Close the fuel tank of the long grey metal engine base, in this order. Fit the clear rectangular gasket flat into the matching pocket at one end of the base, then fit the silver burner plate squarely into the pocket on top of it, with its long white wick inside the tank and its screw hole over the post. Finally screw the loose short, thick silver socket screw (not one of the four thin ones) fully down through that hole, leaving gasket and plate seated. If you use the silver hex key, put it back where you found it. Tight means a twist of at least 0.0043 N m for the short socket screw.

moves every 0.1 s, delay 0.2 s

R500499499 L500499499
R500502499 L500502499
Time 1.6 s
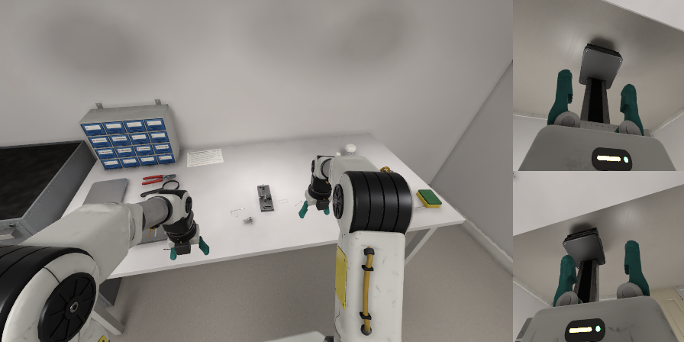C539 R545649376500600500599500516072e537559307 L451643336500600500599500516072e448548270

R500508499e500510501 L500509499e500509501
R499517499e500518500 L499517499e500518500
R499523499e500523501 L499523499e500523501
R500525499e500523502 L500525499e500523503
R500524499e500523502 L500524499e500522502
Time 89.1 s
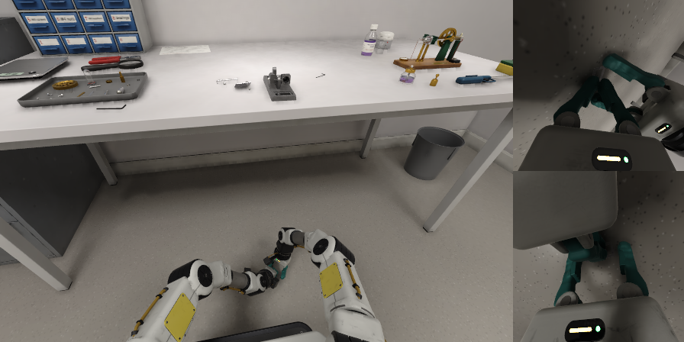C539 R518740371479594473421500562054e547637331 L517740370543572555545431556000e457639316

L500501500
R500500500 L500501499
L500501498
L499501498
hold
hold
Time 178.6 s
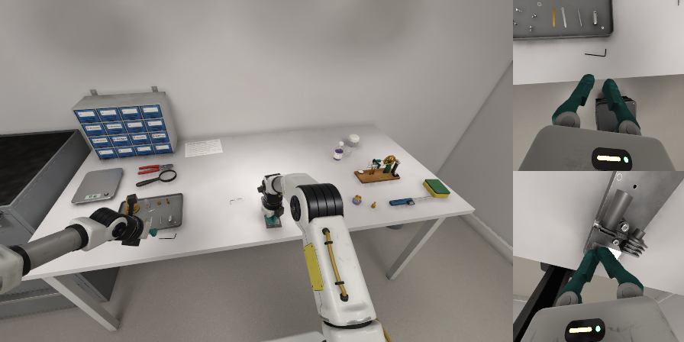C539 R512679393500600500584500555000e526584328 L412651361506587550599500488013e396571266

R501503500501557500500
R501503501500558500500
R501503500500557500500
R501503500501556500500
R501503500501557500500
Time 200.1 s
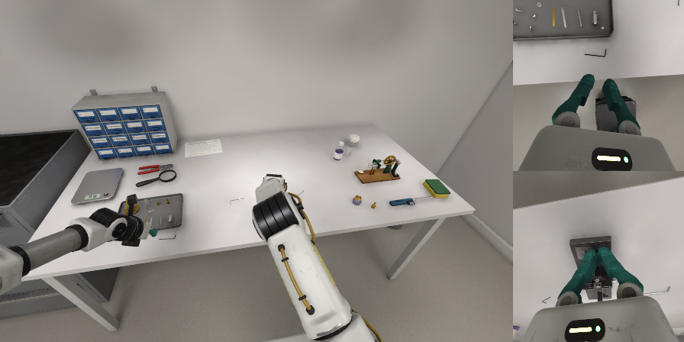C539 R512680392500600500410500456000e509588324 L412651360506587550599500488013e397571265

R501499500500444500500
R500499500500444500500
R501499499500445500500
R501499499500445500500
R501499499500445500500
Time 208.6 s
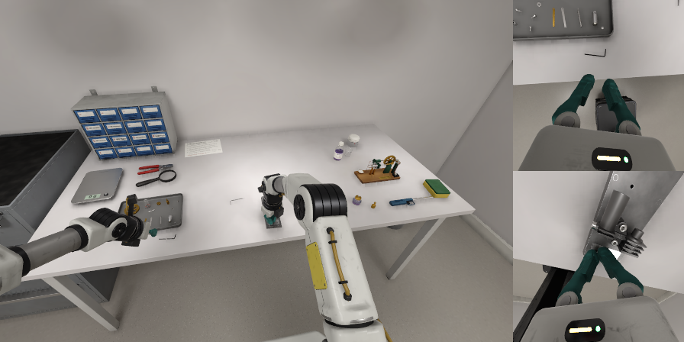C539 R512680392500600500558500581000e530585329 L412652360506587550599500488013e396571265

R500499499500445500500
R501500499500445500500
R501500499500444500500
R501499499500445500500
R501499499500445500500
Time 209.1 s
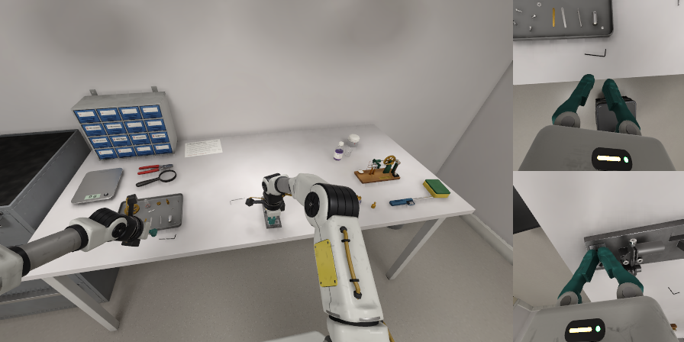C539 R512680392500600500463500593000e536586330 L412652360506587550599500488013e396571265

R500500499500449500500e506505502
R500501499500467500500
R500502499500487500500
R501503499
R501504499500504500500
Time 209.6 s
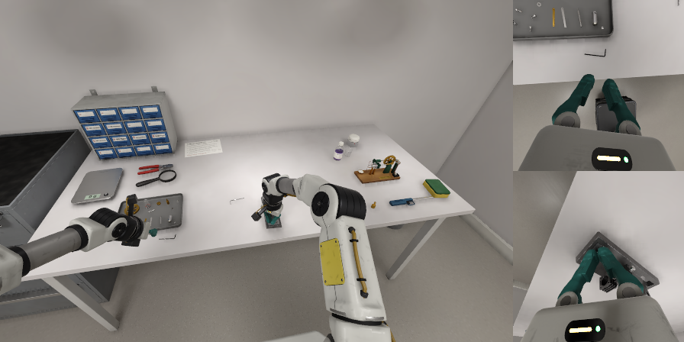C539 R512680392500600500412500547000e539588330 L412651360506587550599500488013e396571265

R501504499500523500500
R501504499500543500500
R501504499500554500500
R501504499500557500500
R501504500500557500500
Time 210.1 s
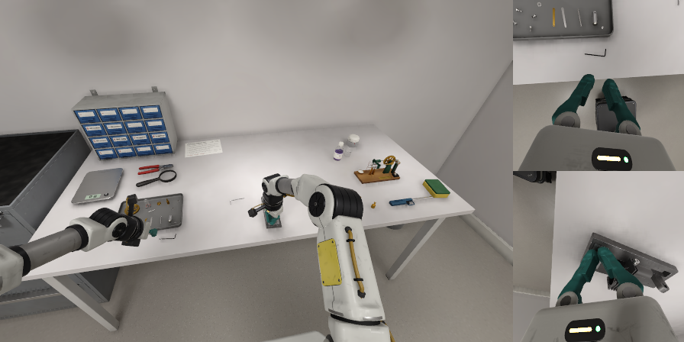C539 R512680393500600500445500583000e536587330 L412651361506587550599500488013e396571266

R501504500500558500500
R501504500500557500500
R501504500500556500500
R501504500500557500500
R501504500500557500500
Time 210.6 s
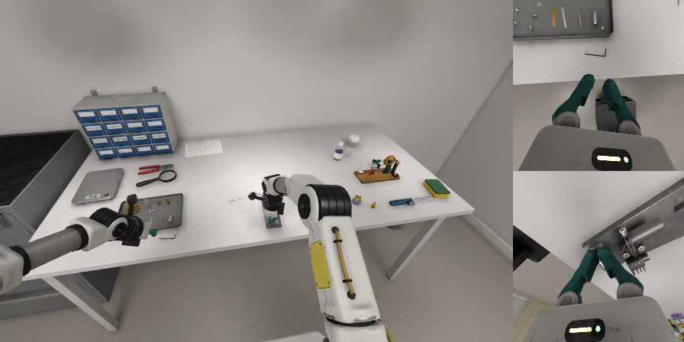C539 R512680393500600500541500591000e530586330 L412651361506587550599500488013e396571266

R501504500500558500500
R501504500501557500500
R501504500501556500500
R501504500500557500500
R501503500500557501500
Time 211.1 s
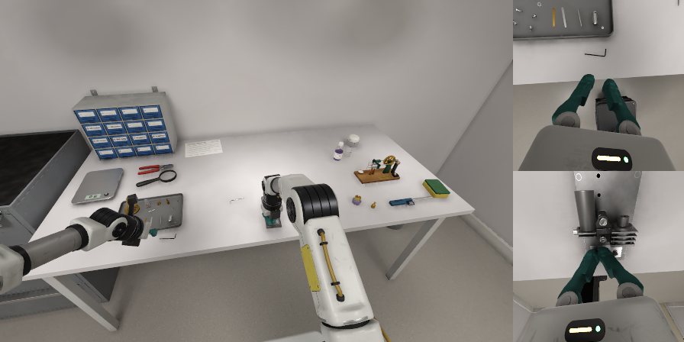C539 R512681393500600500599500513000e524585328 L412651361506587550599500488013e396571266

R501503500501558500500
R501503499501557500500
R501504499500557500500
R501503499500557501500
R501503499500557500500
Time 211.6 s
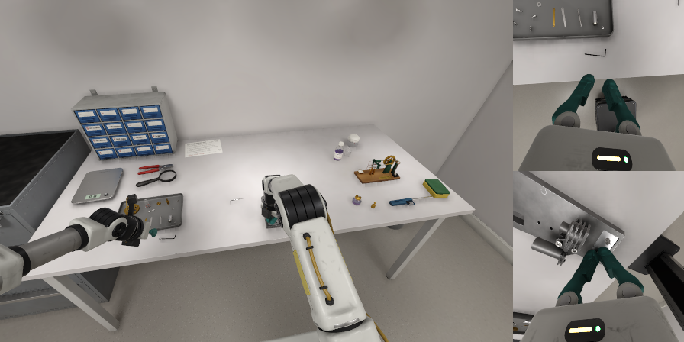C539 R512681393501600500564500423000e518586327 L412651361506587550599500488013e396571266

R500503499500557500500
R500503499500557500500
R499504499501557500500
R499504499501557500500
R499504499500557500500
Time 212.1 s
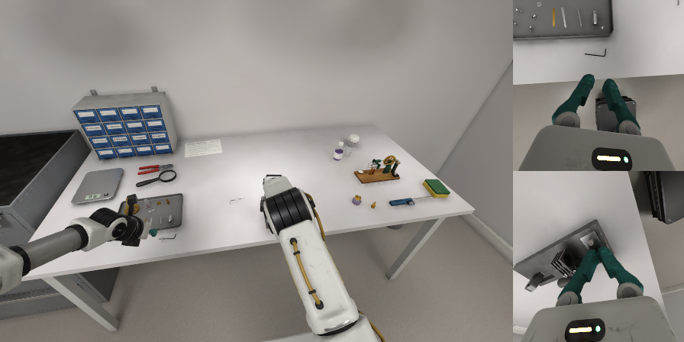C539 R512680393500600499469500405000e512587326 L412651361506587550599500488013e396571266

R499504500500557500500
R499504500501558500500
R500504500501553500500
R500503500500535500500
R501503500500514500500
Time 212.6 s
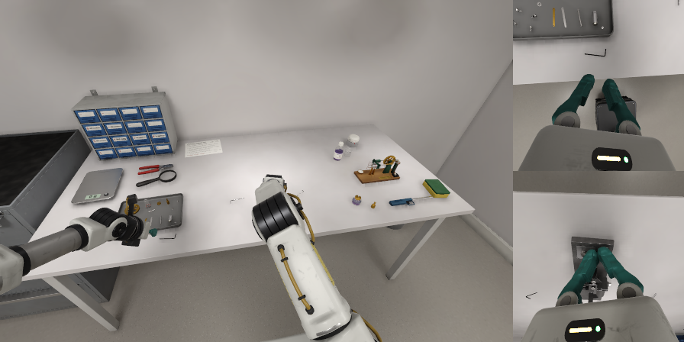C539 R512681393500600500404500473000e507590325 L412651361506587550599500488013e396571266

hold
R501503500
hold
R501499500500501500516
R501492500e507492500
R501488500e509489500
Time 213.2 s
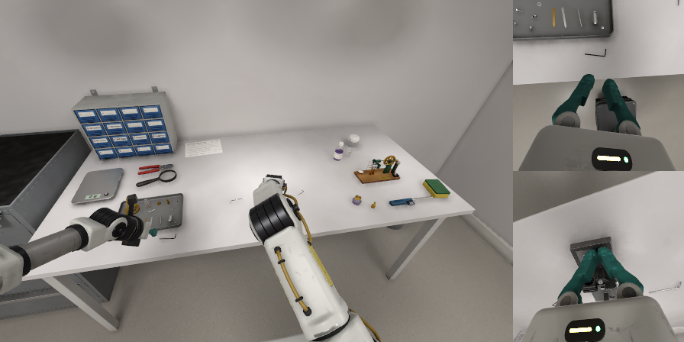C539 R512681393500600499401500485000e507590324 L412651361506587550599500488013e396571266

R501490499e505493499
R501496499e502499500
hold
hold
hold
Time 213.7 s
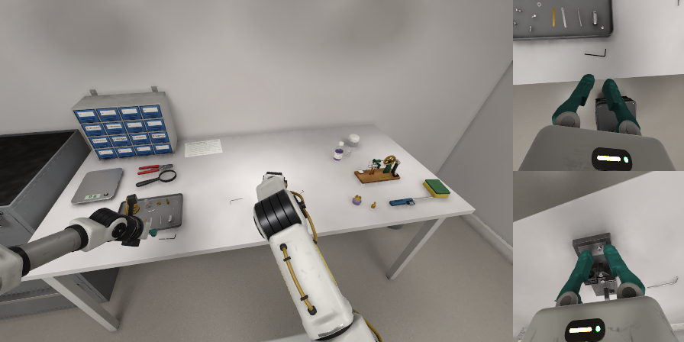C539 R512677392500600500401500486016e509587324 L412651360506587550599500488013e397571265

hold
hold
R501500499500479500500
R501500499500457500500
R501499499500447500500
R501499499500447500500
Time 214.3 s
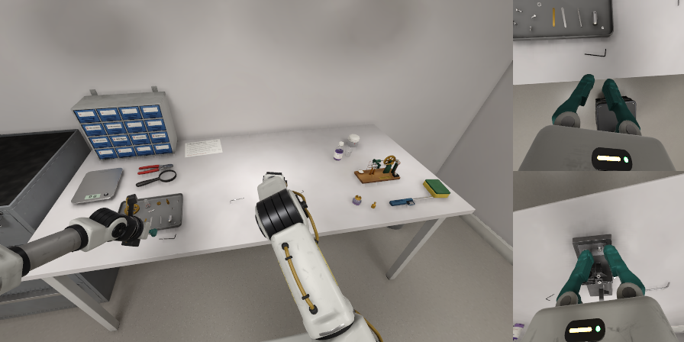C539 R512678392500600499410500457016e511586324 L412651360506587550599500488013e397571265

R500499499500447500500
R501499500500446500500
R501499500500447501500
R501499499500447501500
R501499499500446500500
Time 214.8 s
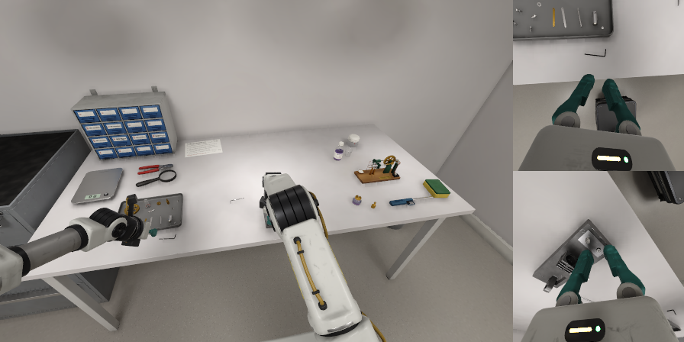C539 R512678392500600500484500401016e516584325 L412651360506587550599500488013e397571265

R501499499500446500500
R501499499500447500500
R501499499500447500500
R500499499500447500500
R500500499500447500500
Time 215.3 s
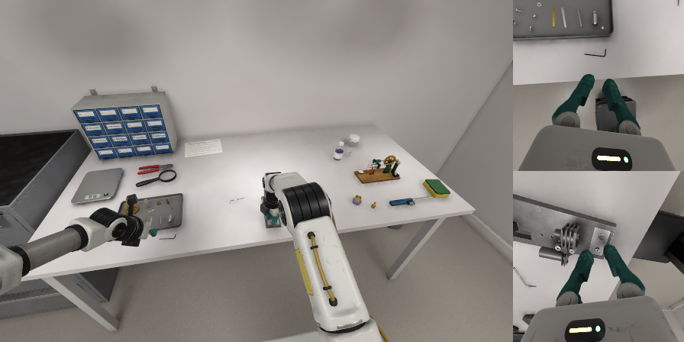C539 R512677392500600500573500432016e522583326 L412651360506587550599500488013e396571265

R501500499500446500500
R501499498501450500540
R502494494507468500540
R502490490514488501540
R503491489516498502540
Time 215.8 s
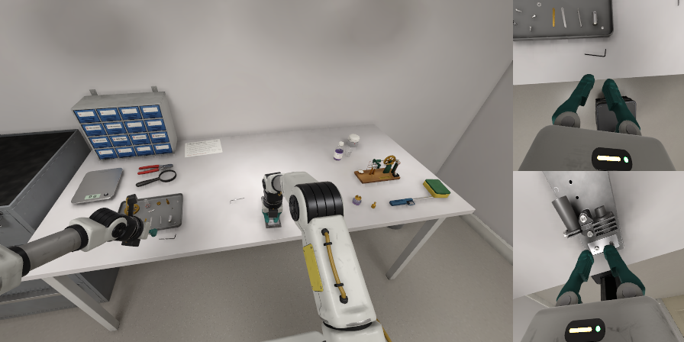C539 R512677391500600505599500510016e527580325 L412652360506587550599500488013e396571265

R504496492515501502540
R505500495514501502500
R505501496513500502500
R505501495513500501500
R505501495512500501500
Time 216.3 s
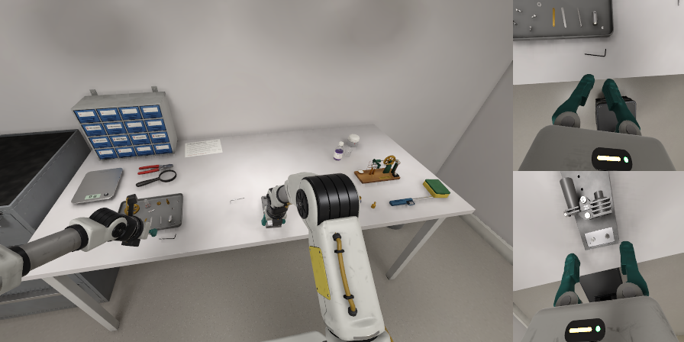C539 R514675388496595531599500512072e527569318 L412651360506587550599500488013e396571265

R503500496508500501500
hold
hold
hold
hold
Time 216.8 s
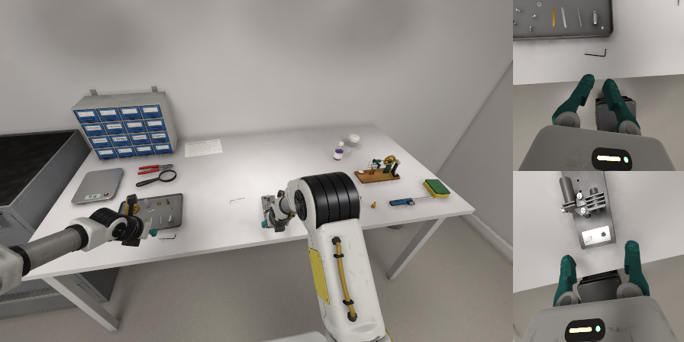C539 R515676387495591542599500512072e526567316 L412651360506587550599500488013e396571265

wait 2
R500508506500501500500
R499515512500502500500
R499515512
R499510509
R500506506
R500503505
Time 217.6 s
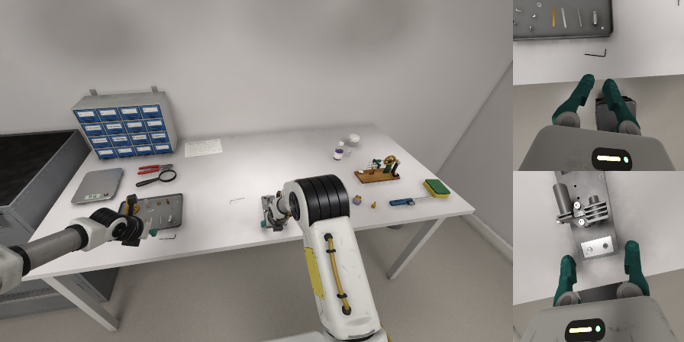C539 R514682391496591542600500510072e524573321 L412652360506587550599500488013e396571265

hold
hold
hold
R501500499501500500478
hold
hold
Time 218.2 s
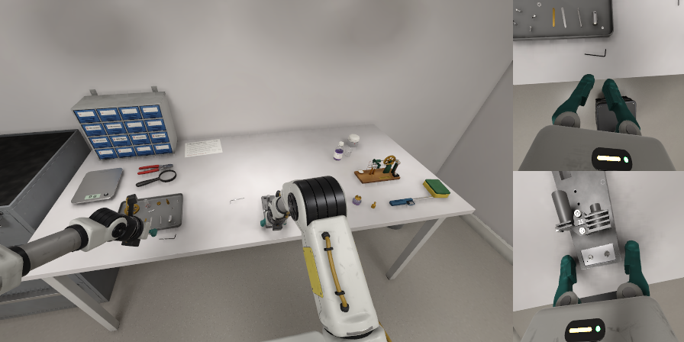C539 R514683393496591542599500510072e524575322 L412651360506587550599500488013e396571265

hold
hold
hold
hold
hold
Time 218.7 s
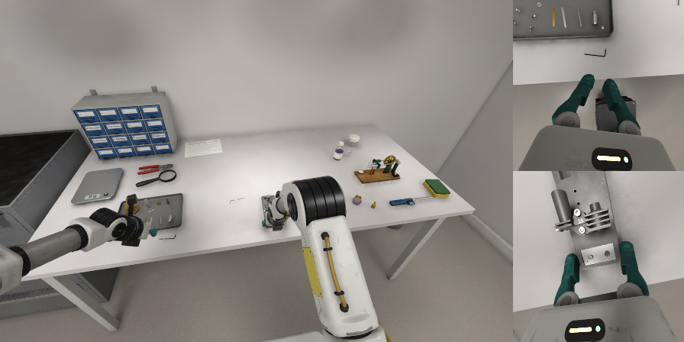C539 R514683393496590542599500510059e524575322 L412651360506587550599500488013e396571265

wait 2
R499498511
R498498522
R498498528
R498498527
R497498527
R497498527
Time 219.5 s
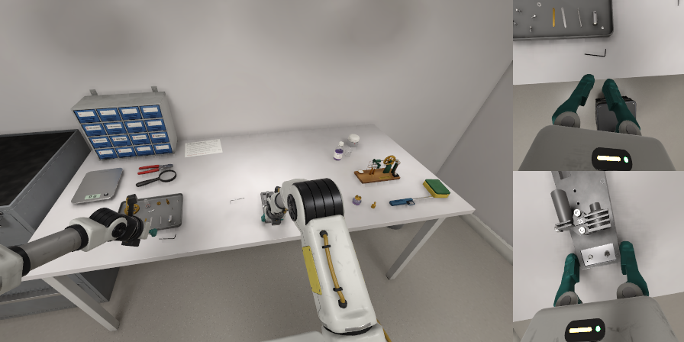C539 R513683402496591542599500510059e525581326 L412651360506587550599500488013e396571265

R498498528
R498498528
R497498528
R497498527
R497498527500499500500
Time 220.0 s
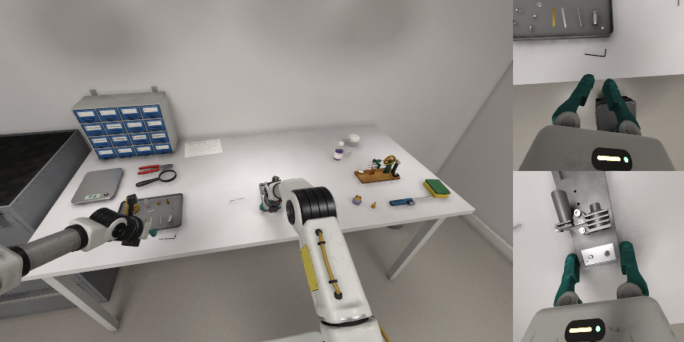C539 R512683417496591542600500510059e526593331 L412651360506587550599500488013e396571265

R497498525
R499498515
R500498505502500500513
hold
hold
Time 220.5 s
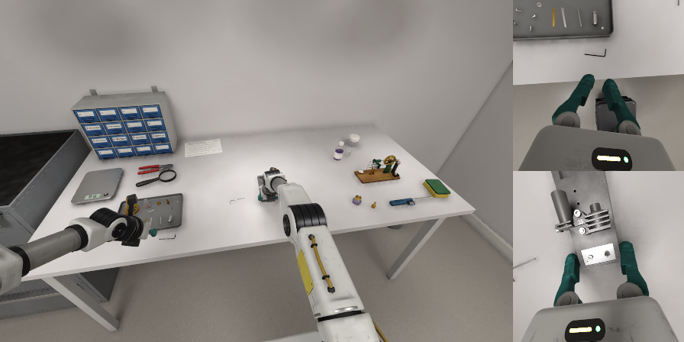C540 R510683428496591541599500511059e526607334 L412651360506587550599500488013e396571265

hold
R501498499
hold
hold
hold
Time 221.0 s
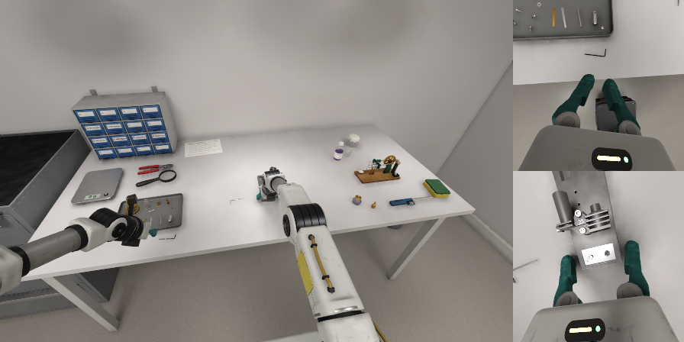C539 R510682428496590542599499511072e525606334 L412651360506587550599500488013e396571265

hold
R502495487
R503490475
R503483469
R503481468
R504478467
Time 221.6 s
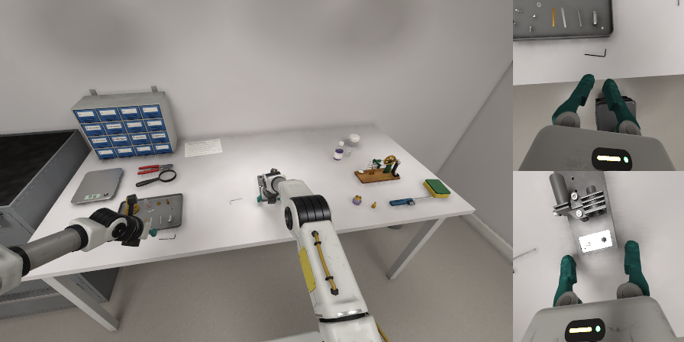C539 R511679421496590543599499511072e526593331 L412651360506587550599500488013e396571265

R504475467
R504472467
R504472467
R504472467
R503474469
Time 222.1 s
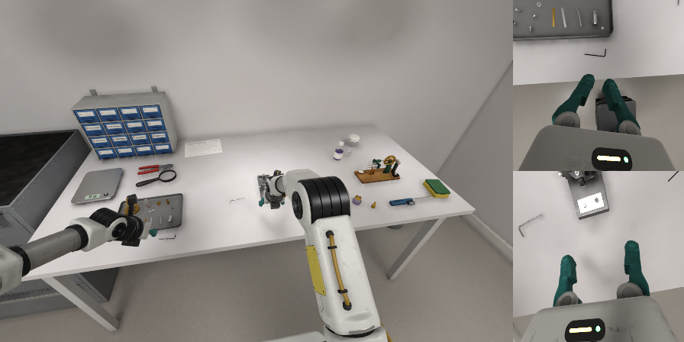C539 R513666404496590543599499511072e527572320 L412652360506587550599500488013e396571265

R502484480
hold
hold
hold
hold
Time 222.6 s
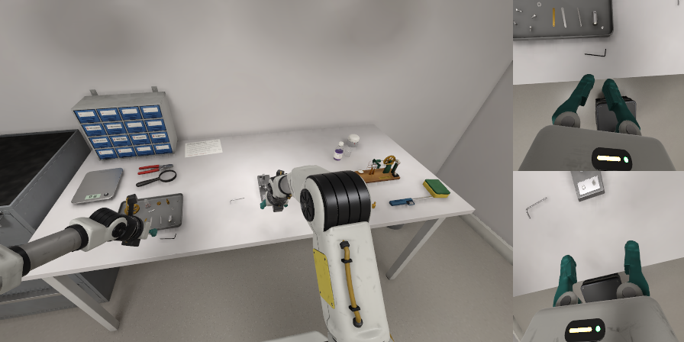C539 R513660396496590543599499511072e527564313 L412651360506587550599500488013e396571265

hold
hold
hold
hold
hold
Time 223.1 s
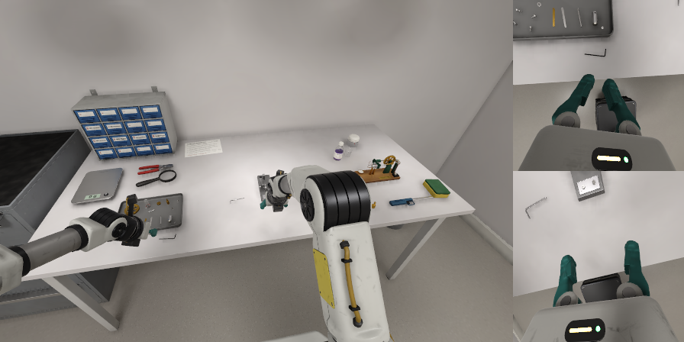C539 R513660396496590542599499511072e527564313 L412651360506587550599500488013e396571265

hold
hold
hold
hold
hold
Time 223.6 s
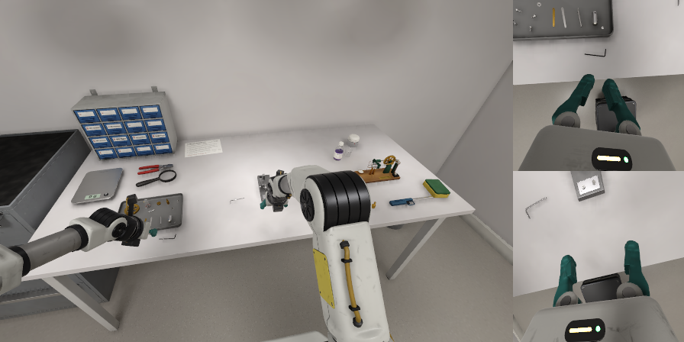C539 R513660396496590542599499511072e527564313 L412651360506587550599500488013e396571265

done
